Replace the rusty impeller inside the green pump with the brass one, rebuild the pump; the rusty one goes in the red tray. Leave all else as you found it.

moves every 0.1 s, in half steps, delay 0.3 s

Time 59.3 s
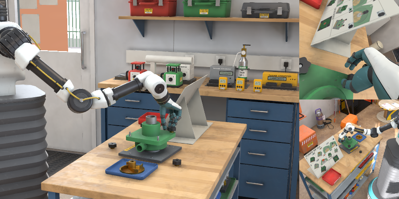C511 R526626718500600500566500575030t515524625i524568625m506569625r490540566l479539560e435590688

R456500493t496505499
R440498533t498501500
R446500558t499499500i501494499
R468502563t501499500i500488499m500498500
R498502550m501493499
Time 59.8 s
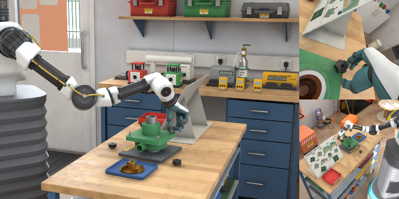C511 R530626707501600500566500575033t515525624i523575626m506570625r490540566l479539560e437588681

R542500514i500499500m500496499
R565504478i500501500m500499500
R555502449
R532502437t491505500i500501500
R495502458t487512499
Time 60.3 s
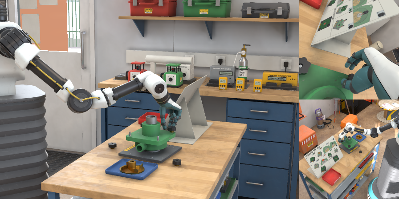C511 R526625718500600500566500575030t515524624i524568625m506570625r490540566l479539560e435590688

R456502493t495505499
R438498532t498501500
R445500557t500499500
R468502563i501488499
R498502550t501499500i500494499m501493498
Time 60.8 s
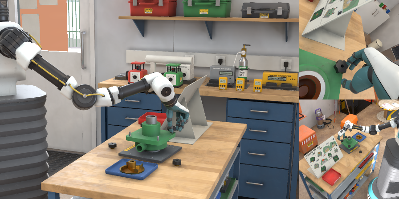C511 R531626707500600500566500575032t514525624i523574626m506570625r490540566l479539560e437587682

R542500514i500499500
R565504478i500501500
R555502449m500501500
R532502437t491505500i500501500
R495504458t490512499
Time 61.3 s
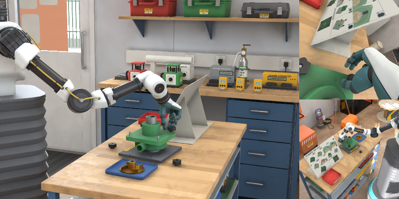C511 R526625718500600500566500575030t515524624i524568625m506569625r490540566l479539560e435590688

R456502493t496505499
R439498530t498501500
R445498557t499499500
R468500563i500488499m500498500
R500502551m501492499
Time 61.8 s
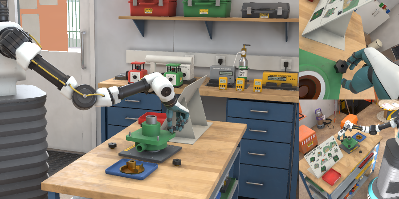C511 R531626707500600500566500575033t516524624i523574626m506570625r490540566l479539560e437587682

R542502514i500499500
R564504480i500501500m500499500
R555502449m500501500
R532502437t491505500i500501500
R494502456t490512499
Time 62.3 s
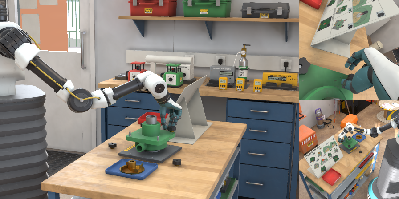C511 R526625718500600500566500576030t515523624i524568625m507569625r490540566l479539560e435589688

R454502493t496505499
R441498531t498501500
R446500558t499500500
R470500564i500488499
R497502552m501493498
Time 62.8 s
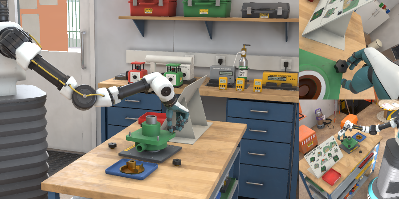C511 R530626707501600500566500575033t516524624i523575626m507570625r490540566l479539560e437588681

R539500515i500499500m500496499
R562504479m500499500
R552502452
R529502445t491504500i500501500
R515502461t488511499
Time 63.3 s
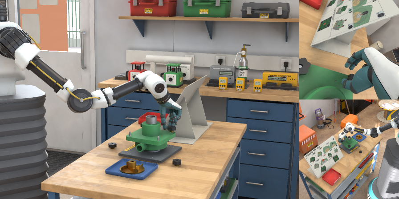C511 R526625718500600500566500575030t515524624i523568625m507569625r490540566l479539560e435590688

Rt495506499
R497498503t498501500
hold
Rt501499500
hold
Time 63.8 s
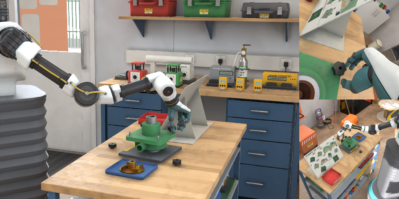C511 R534626708500600500566500575030t515524624i524570625m507569625r490540566l479539560e440584685

hold
R501502503
hold
hold
hold
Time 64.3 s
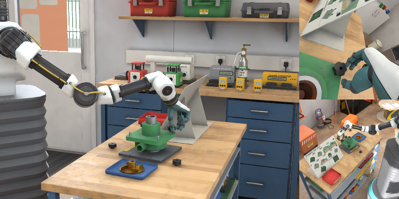C511 R533625709500600500566500575031t515524624i524570625m507569625r490540566l479539560e440584685

R477500500
R455502502
R447502524
R453504552i501492499
R471506562i500486498m500497499
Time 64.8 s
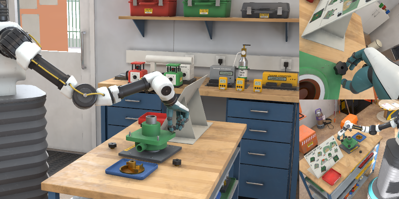C511 R531625708501600500566500575032t515524624i523573626m507569625r490540566l479539560e439585683

R498504550i500493499m500492498
R539500515i500499500m500496499
R564502480i500502500m500499500
R555502449i500502500m500501500
R532502437t491505500
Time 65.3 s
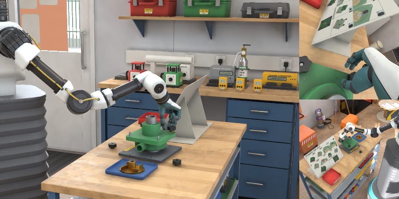C511 R525625718500600500566500575030t515524624i524567625m506569625r490540566l479539560e433592686

R495502458t490512499
R456502493t496505499
R441498531t499501500
R445500557
R468500563i500488499
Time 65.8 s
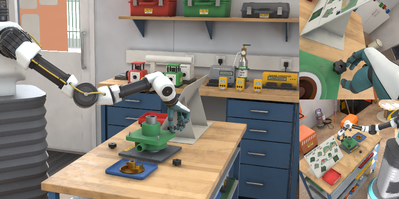C511 R532626707500600500566500575031t516524624i524570625m506570625r490540566l479539560e440584684

R500504549m501493499
R542502512i500499500
R565504478i500501500m500499500
R555502449
R533500439m500501500
